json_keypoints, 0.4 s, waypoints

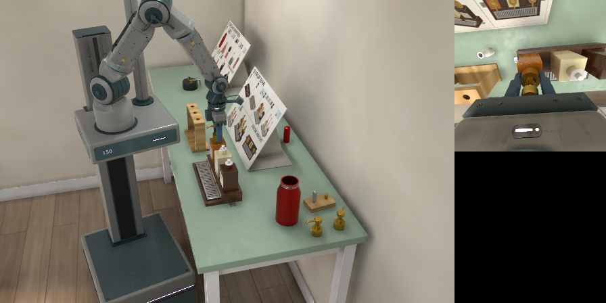R 245 345 152, 0 0 -100, 98 -21 0, 37. Base. Camera 1643 -283 1077, -76 36 -55, 44 90 -1
{"arm": {"points": [245.5, 344.9, 272.2, 217.1, 351.2, 152.3, 273.1, 339.3, 152.1]}, "base": [0.0, 0.0, 0.000]}

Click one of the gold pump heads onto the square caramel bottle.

{"arm": {"points": [245.1, 344.6, 269.5, 221.0, 349.8, 149.7, 267.5, 339.9, 149.3]}, "base": [-0.1, 0.0, 0.000]}
